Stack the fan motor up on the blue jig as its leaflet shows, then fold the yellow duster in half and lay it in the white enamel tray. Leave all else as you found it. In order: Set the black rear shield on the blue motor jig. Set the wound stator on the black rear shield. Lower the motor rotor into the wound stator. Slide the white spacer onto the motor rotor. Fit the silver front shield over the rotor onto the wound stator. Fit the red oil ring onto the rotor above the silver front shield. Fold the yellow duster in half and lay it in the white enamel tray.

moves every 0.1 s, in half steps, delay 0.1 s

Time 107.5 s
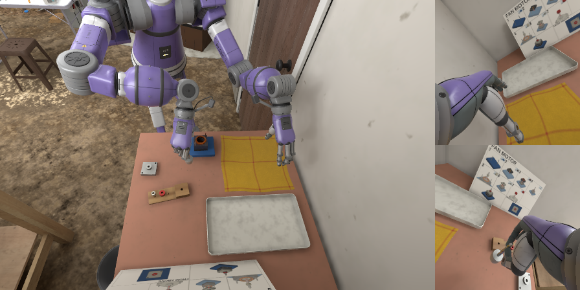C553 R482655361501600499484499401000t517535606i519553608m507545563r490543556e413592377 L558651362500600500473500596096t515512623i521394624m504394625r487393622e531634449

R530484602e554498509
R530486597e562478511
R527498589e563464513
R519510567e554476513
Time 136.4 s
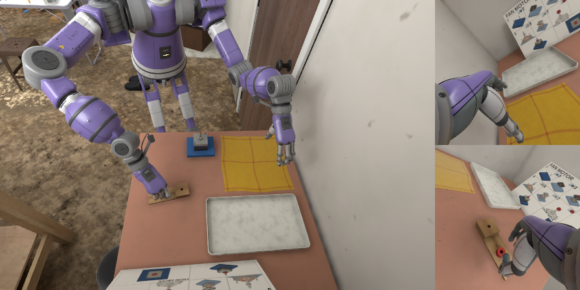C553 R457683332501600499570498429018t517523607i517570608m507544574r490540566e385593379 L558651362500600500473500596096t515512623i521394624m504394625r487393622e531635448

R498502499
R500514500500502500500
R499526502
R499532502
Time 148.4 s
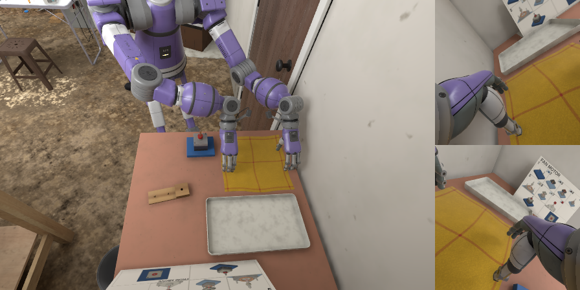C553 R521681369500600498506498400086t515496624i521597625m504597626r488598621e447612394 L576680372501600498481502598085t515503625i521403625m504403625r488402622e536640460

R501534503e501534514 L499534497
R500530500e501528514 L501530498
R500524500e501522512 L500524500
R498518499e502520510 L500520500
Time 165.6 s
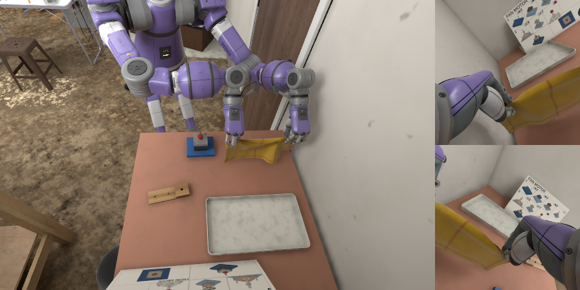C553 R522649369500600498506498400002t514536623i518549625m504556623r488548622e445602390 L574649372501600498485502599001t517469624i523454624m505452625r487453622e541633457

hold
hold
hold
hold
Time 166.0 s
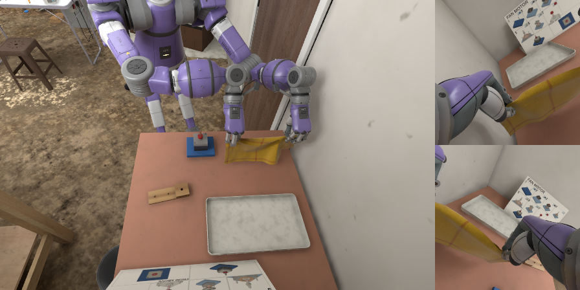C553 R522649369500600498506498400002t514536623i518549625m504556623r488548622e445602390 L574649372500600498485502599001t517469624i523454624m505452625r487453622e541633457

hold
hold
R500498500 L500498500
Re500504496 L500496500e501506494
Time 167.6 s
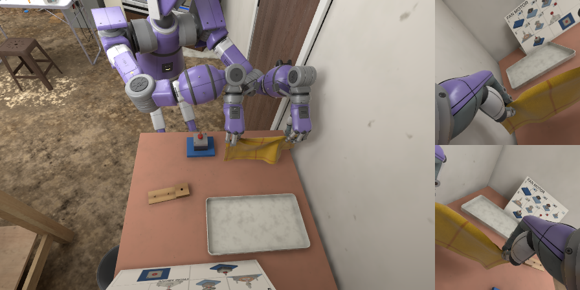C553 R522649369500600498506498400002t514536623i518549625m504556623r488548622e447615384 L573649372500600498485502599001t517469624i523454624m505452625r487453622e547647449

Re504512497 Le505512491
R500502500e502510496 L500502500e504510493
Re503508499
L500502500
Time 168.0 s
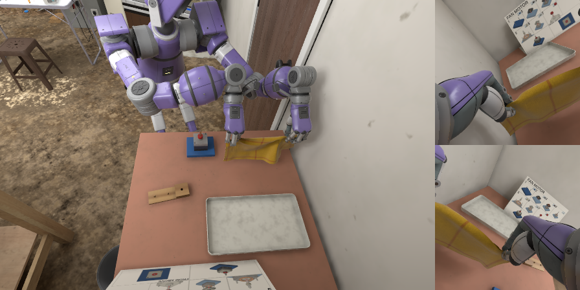C553 R522649369500600498506498400002t514536623i518549625m504556623r488548622e448617383 L574649372500600498485502599001t517469624i523454624m505452625r487453622e548649448

hold
hold
hold
hold
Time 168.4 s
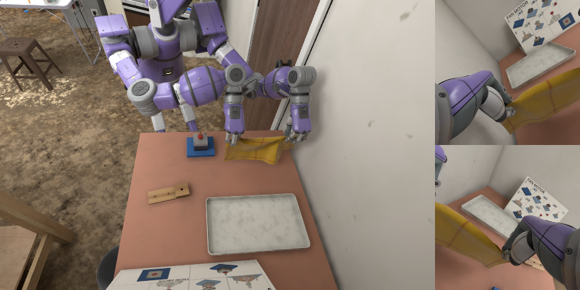C553 R522649369500600498506498400002t514536623i518549625m504556623r488548622e448617383 L573649372500600498485502599001t517469624i523454624m505452625r487453622e548649448

hold
hold
hold
B502501497
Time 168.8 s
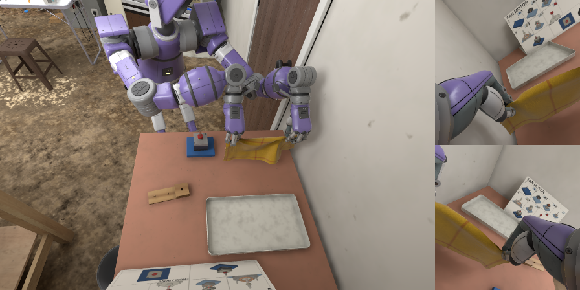C553 R522649369500600498506498400002t514536623i518549625m504556623r488548622e448617383 L573649372500600498485502599001t517469624i523454624m505452625r487453622e548649448

B509507486
B521516470
B532523455
B537526448
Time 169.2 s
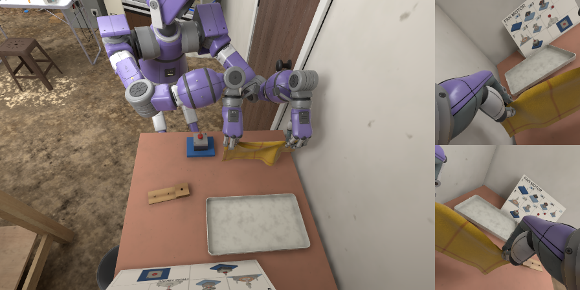C553 R521649360500600498499498400002t514536623i518549625m504556623r488548622e448617379 L572649359500600498492502600001t517469624i523454624m505452625r487453622e552649436

B536525449
B527519461
B515511478
hold
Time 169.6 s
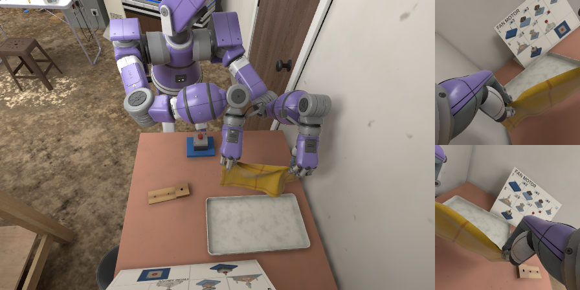C553 R519650343499600498487498401002t514536623i518549625m504556623r488548622e448617372 L569650337500600498504502600001t517469624i523454624m505452625r487453622e558649416

hold
hold
hold
hold
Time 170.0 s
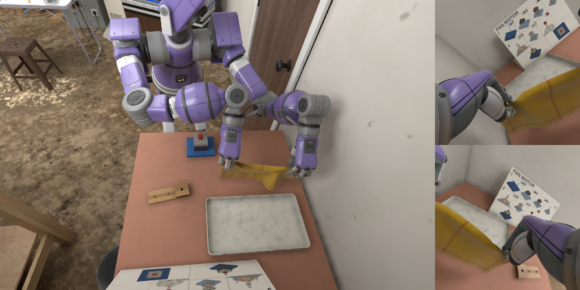C553 R518649344499600498487498401002t514536623i518549625m504556623r488548622e447617372 L569649338500600498504502600001t517469624i523454624m505452625r487453622e558649416

hold
hold
hold
hold
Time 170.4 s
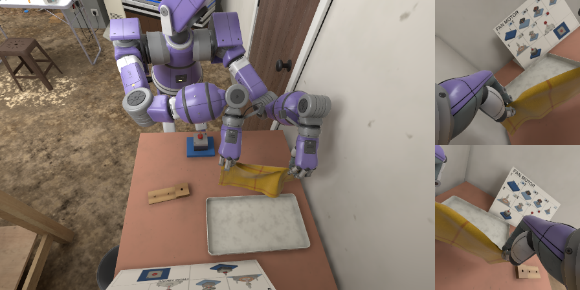C553 R518649344499600498487498401002t514536623i518549625m504556623r488548622e448617372 L569649338500600498504502600001t517469624i523454624m505452625r487453622e558649416

hold
hold
hold
hold
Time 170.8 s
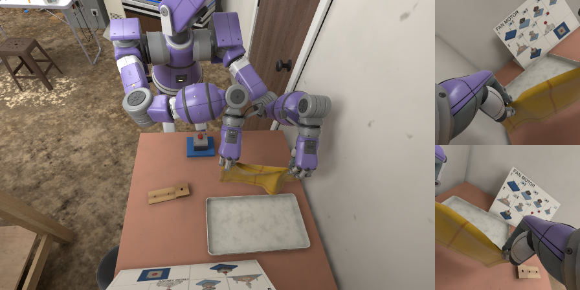C553 R518649344499600498487498401002t514536623i518549625m504556623r488548622e448617372 L569649338500600498504502600001t517469624i523454624m505452625r487453622e558649416

hold
hold
hold
hold
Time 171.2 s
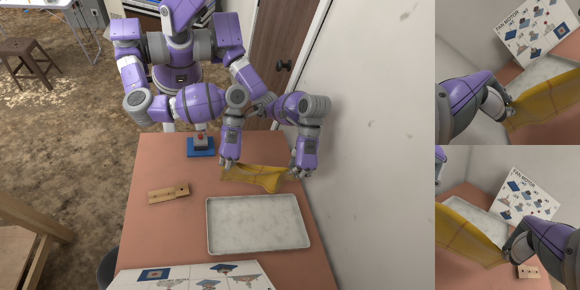C553 R518649344499600498487498401002t514536623i518549625m504556623r488548622e448617372 L569649338500600498504502600001t517469624i523454624m505452625r487453622e558649416

hold
hold
hold
hold
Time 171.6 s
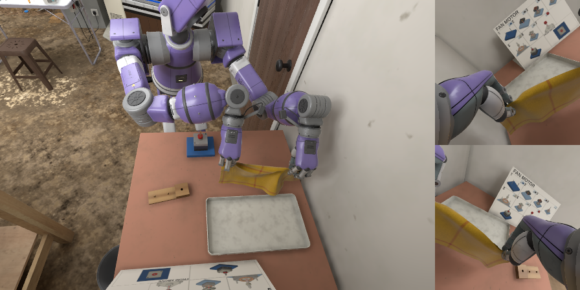C553 R518649344499600498487498401002t514536623i518549625m504556623r488548622e448617372 L569649338500600498504502600001t517469624i523454624m505452625r487453622e558649416

hold
hold
hold
hold
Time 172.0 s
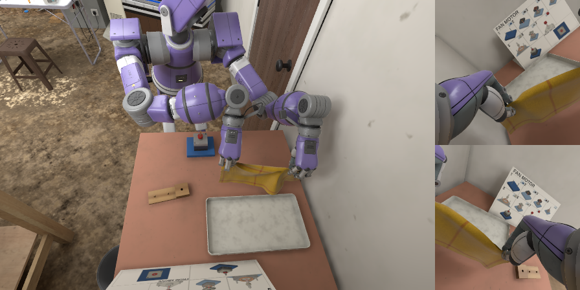C553 R518649344499600498487498401002t514536623i518549625m504556623r488548622e448617372 L569649338500600498504502600001t517469624i523454624m505452625r487453622e558649416

hold
hold
hold
hold
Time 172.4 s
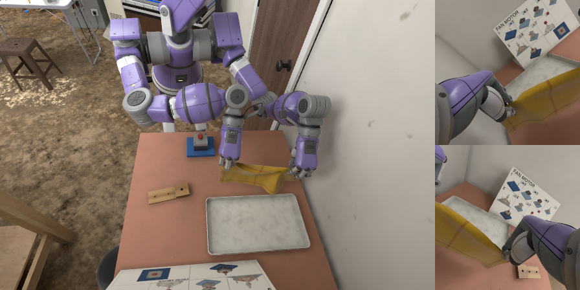C553 R518649344499600498487498401002t514536623i518549625m504556623r488548622e448617372 L569649338500600498504502600001t517469624i523454624m505452625r487453622e558649416

hold
hold
hold
R499506486500496500500e495494497 L498504490500496500500
R497512471498492499500e483484493 L497508480498492499500
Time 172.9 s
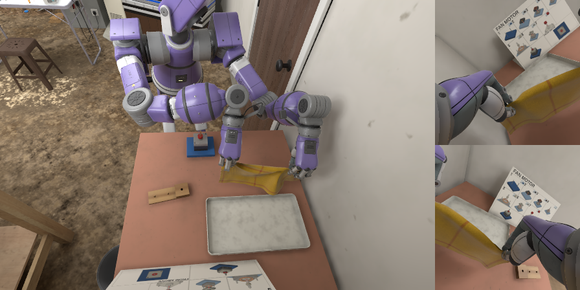C553 R518649344499600498488498401002t514536623i518549625m504556623r488548622e447617372 L569649338500600498504502600001t517469624i523454624m505452625r487453622e558649416

R495516454497490501500e483486493 L494512472497488501500
R495520445496488500500 L495516468496488500500
R494524438496486500500 L496516466496486500500
R494526435496484498500 L496516466496486500500
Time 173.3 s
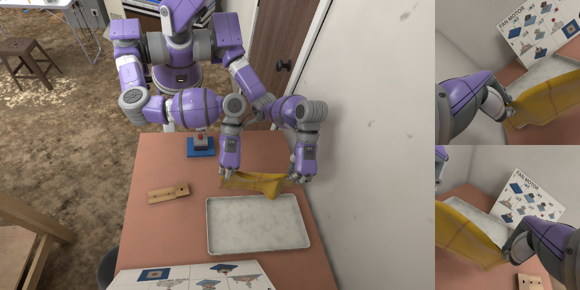C553 R517653334499600496495496400002t514536623i518549625m504556623r488548622e444616371 L568652332500600496496504600001t517469624i523454624m505452625r487453622e555650414

R493524440496486498500 L495514468496486500500
R493520449496488498500 L494512472496488498500
R496514461496490500500 L498508478498490499500
R499510472 L498508483498494499500
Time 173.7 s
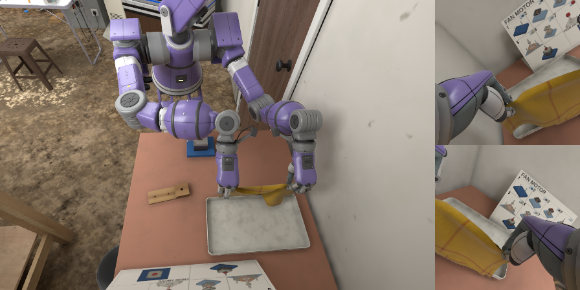C553 R516657322500600494505494400002t514536623i518549625m504556623r488548622e442618370 L567655325501600494486506599001t517469624i523454624m505452625r487453622e552649412

R500506487498496499500
R500502496
hold
hold
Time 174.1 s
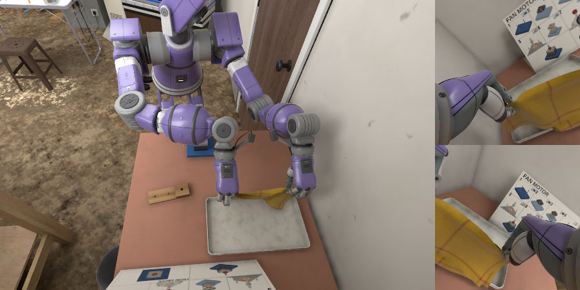C553 R516658319500600493507493401002t514536623i518549625m504556623r488548622e441619370 L567656324501600493485507599001t517469624i523454624m505452625r487453622e552649412

hold
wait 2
R498500492498500499500 L499498497497498501500
R496498482496500500500 L497496494496498500500
R494498472493500501500 L494496494494500499500
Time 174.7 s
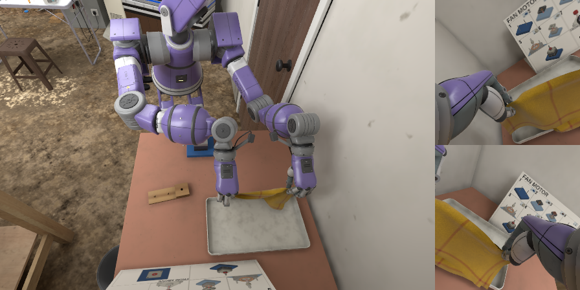C553 R516658318501600491507491401002t514536623i518549625m504556623r488548622e441619370 L567655323501600492484509598001t517469624i523454624m505452625r487453622e551650412

R494496469491500500500 L494496494494500499500
R494496472494500499500 L494496494494500499500
R495498479496500500500 L496496495494500499500
R498498487e500492500 L497498496
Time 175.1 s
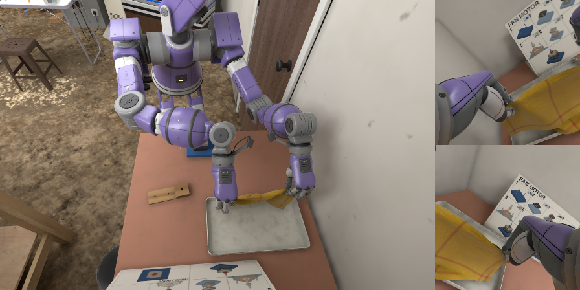C553 R515657312501599487507487401002t514536623i518549625m504556623r488548622e441619370 L566654322502599487484513598001t517469624i523454624m505452625r487453622e551651412

Rr500499500
hold
hold
hold
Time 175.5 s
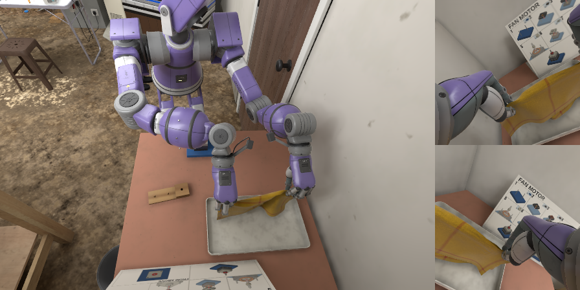C553 R515657312501599486507486401002t514536623i518549625m504556623r488547622e441618370 L566654321502599487484514598001t517469624i523454624m505453625r487453622e551651412

hold
hold
hold
hold
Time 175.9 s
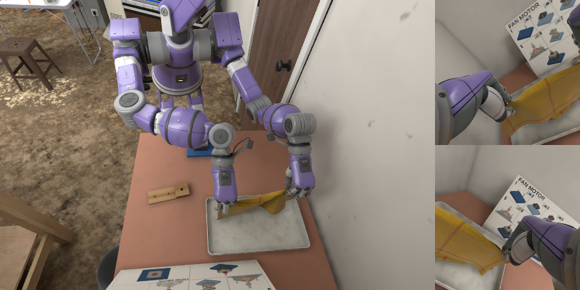C553 R515657312501599486507486401002t514536623i518549625m504556623r488547622e441618370 L566654321502599487484514598001t517469624i523454624m505453625r487453622e551651412

hold
hold
hold
hold
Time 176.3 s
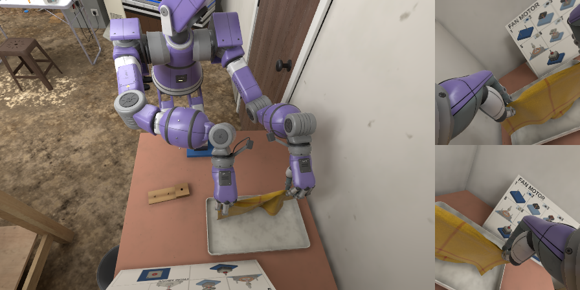C553 R515657312501599487507486401002t514536623i518549625m504556623r488547622e441618370 L566654321502599487484514598001t517469624i523454624m505453625r487453622e551651412

hold
hold
hold
hold
R493494512 L492492514
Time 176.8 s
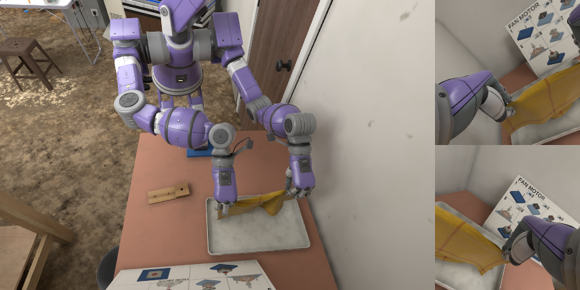C553 R515657312501599486507486401002t514536623i518549625m504556623r488547622e441618370 L566654321502599487484514598001t517469624i523454624m505453625r487453622e551651412

R486488526503500499500 L485488528504500502500
R486486540504500500500 L486488543504500500500
R491490547506500501500 L493492548504500500500
R497498544 L497498544
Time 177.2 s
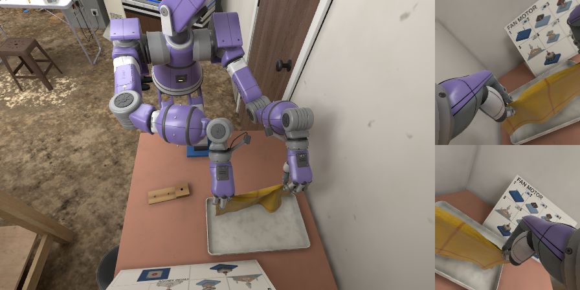C553 R512655317501599488507488401002t514536623i518549625m504556623r488547622e437618369 L563652328502599488484512598001t517469624i523454624m505453625r487453622e552654415

R498502533 L498502533
R499508515 L500510513502500501500
R500512500 L500514496
R502514488498500499500 L501514480500502500500
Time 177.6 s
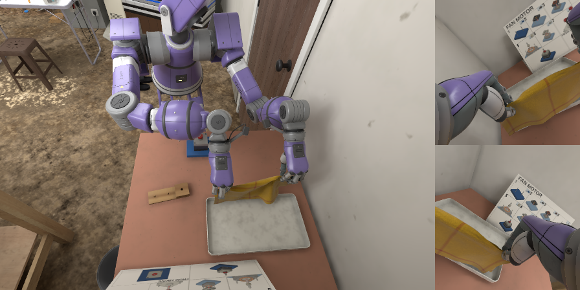C553 R512656323501599489507489401002t514536623i518549625m504556623r488547622e436619369 L563653333502599489484511598001t517469624i523454624m505453625r487453622e552656417

R501514480496500500500 L503514470497502501500
R501514478496500500500 L504516468496500500500
R502514476496500500500e506502501 L502518471494500499500
R502516476496500500500e506502501 L501522473494500499500
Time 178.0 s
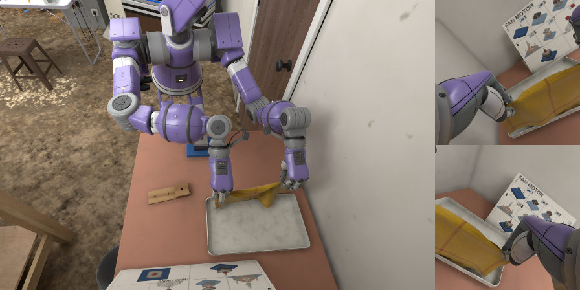C553 R512659319501599487507487401002t514536623i518549625m504556623r488547622e437620369 L563656327502599488484513598001t517469624i523454624m505452625r487453622e551656416

R501514478494500499500e504502500 L501526478494500499500
R500514482494500499500 L502528483
R501512485 L502526488496500500500
R503510490 L500522491
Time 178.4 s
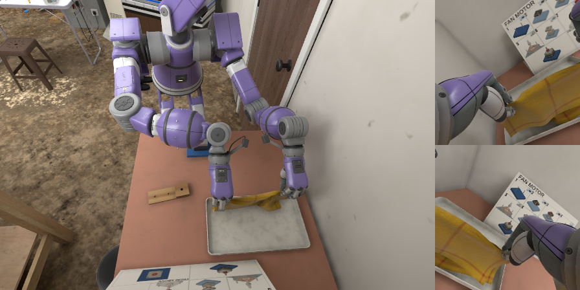C553 R512662315501599483507483402002t514536623i518549625m504556623r488547622e437621369 L564662323502599484484516598001t517469624i523454624m505452625r487453622e549658416

R502508492498500499500 L499520493498500499500
hold
L500506500
hold
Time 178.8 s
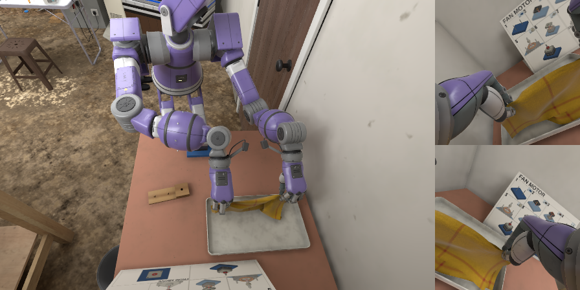C553 R513663313502598483507483402002t514536623i518549625m504556623r488547622e438622369 L564665322503599483485517597001t517469624i523454624m505452625r487453622e549659417

hold
hold
hold
R501486507502500501500 L503480504
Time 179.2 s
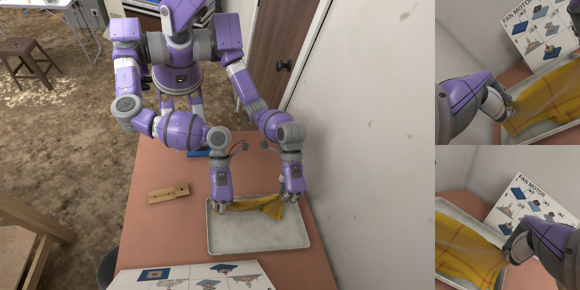C553 R513663313502598483507482402002t514536623i518549625m504556623r488547622e438622369 L564665322503599483485517597001t517469624i523454624m505452625r487453622e549659417

R503470515504500502500 L504460509504500500500
R505454530506500501500 L505440521506500501500
R505450541509500500500 L505436530508500502500
R502450556511500501500 L504440543510500503500
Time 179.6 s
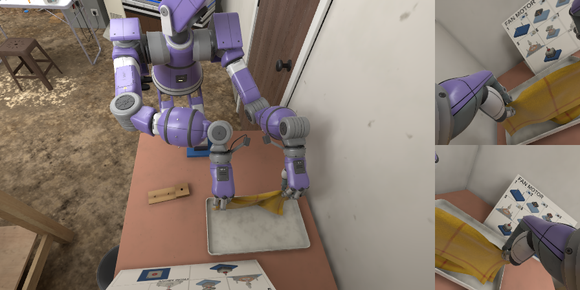C553 R513657317501599486507485401002t514536623i518549625m504556623r488547622e438618369 L564657325502599486485514598001t517469624i523454624m505452625r487453622e551654415

R501458566511500501500 L503448554511500501500
R500474572511500501500e496484498 L503466563511500501500
R501492575511500501500e494492499 L501484566511500501500
R501508571508500502500e500504500 L502506564508500502500
